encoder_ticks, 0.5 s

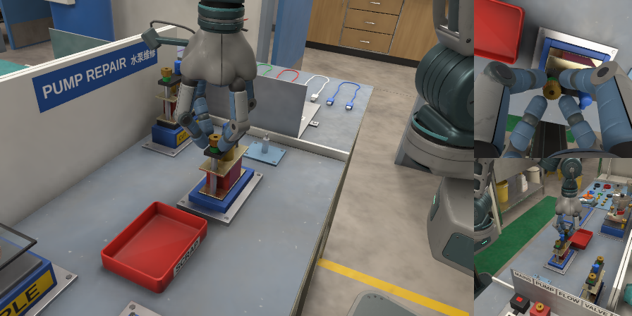R joints -31 -8 13 103 0 64 146, 487 317 142, 0 0 -100, -30 -95 0, 27, tips 0 -23 158, 23 0 157, 0 23 158, -23 0 157. Torso joints 537. Camera 186 699 408, 47 -70 -54, -80 -60 7
1693,1958,2196,3218,2051,2780,3714,27,0,-23,158,23,0,157,0,23,158,-23,0,157,537

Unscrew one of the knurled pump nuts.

1693,1957,2197,3219,2050,2778,3711,18,0,-18,158,18,0,157,0,18,158,-19,0,157,537
